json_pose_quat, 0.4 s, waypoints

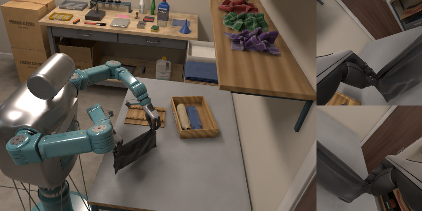R 384 1 953, 13 -10 -99, 80 -57 16, 0, tips 13 34 125, 17 49 125, 5 49 125. L 528 206 954, 13 -9 -99, -81 57 -16, 0, tips 14 -38 125, 22 -50 126, 4 -50 126. Base. Camera 642 -938 1960, -7 80 -59, 99 13 6
{"right": {"position": [0.384, 0.001, 0.953], "rotation": [0.073, 0.886, 0.457, 0.035], "gripper": 0.000, "thumb": [0.013, 0.034, 0.125], "index": [0.017, 0.049, 0.125], "middle": [0.005, 0.049, 0.125]}, "left": {"position": [0.528, 0.206, 0.954], "rotation": [0.036, -0.458, 0.885, -0.072], "gripper": 0.000, "thumb": [0.014, -0.038, 0.125], "index": [0.022, -0.050, 0.126], "middle": [0.004, -0.050, 0.126]}, "base": [0.000, 0.000, 0.000]}

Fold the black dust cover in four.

{"right": {"position": [0.369, 0.018, 0.948], "rotation": [0.079, 0.906, 0.414, 0.034], "thumb": [0.017, 0.057, 0.117], "index": [0.020, 0.035, 0.119], "middle": [0.005, 0.044, 0.122]}, "left": {"position": [0.534, 0.208, 0.948], "rotation": [0.034, -0.415, 0.906, -0.079], "thumb": [0.017, -0.061, 0.117], "index": [0.020, -0.037, 0.119], "middle": [0.004, -0.043, 0.122]}}
